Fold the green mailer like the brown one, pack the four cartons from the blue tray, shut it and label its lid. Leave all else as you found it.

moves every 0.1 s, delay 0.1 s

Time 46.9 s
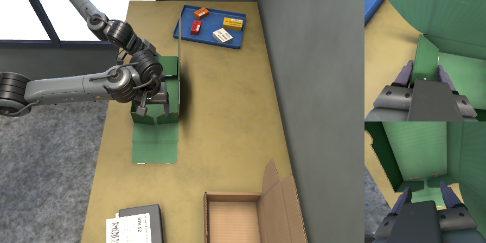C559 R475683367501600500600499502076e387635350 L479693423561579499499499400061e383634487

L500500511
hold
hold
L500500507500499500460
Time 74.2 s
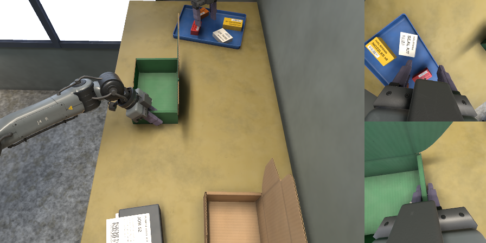C559 R478695367561579494502490400016e378634313 L523679476513597479415500447067e433603482

hold
R488520497497501499500
R492513500503501499500
R498504503509500497500
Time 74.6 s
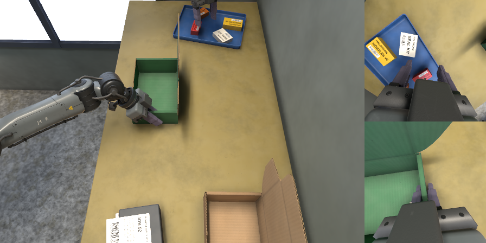C559 R478695367560580493501491400017e378634313 L523679476513597479415500447067e433603482

R499502502507500496500
R499503501503500497500
R499504500501500498497
R499504500500500498496
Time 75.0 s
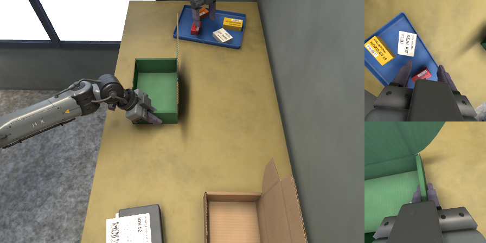C559 R478695367560580500500500400015e374635314 L522679476513597479415500447067e433603482

hold
hold
R499500500500500500500
hold
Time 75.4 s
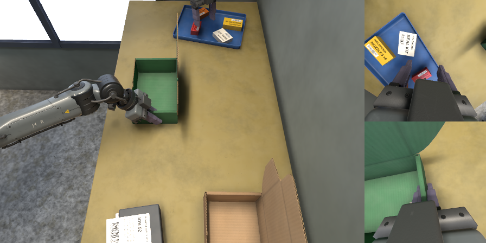C559 R478695367561580500500500400014e374635314 L522679476513597479415500447067e433603482

R500500501500500499496
R501500500500500499509
R501500500
L500500500
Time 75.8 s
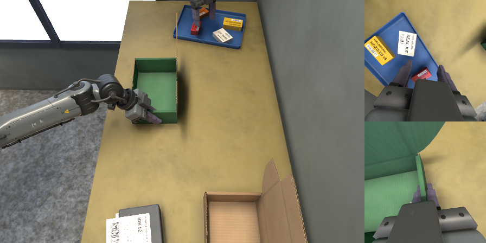C559 R478695368560580500500500400014e374635314 L522679476513597479415500447067e433603482

R501502500 L501499500
R501504499500500498500 L502498501
R501504499
hold
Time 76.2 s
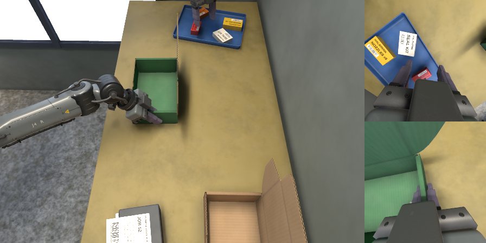C559 R478695368561579501500500400014e374634314 L523678477513597479415500447067e433602482

hold
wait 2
L501500500
L502499500
L503498499
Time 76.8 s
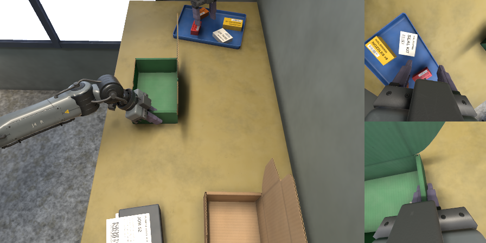C559 R478695368561579501500500400014e374635314 L523678477513597479415500447067e434602482

hold
hold
hold
R501502499499500499532
R502500500
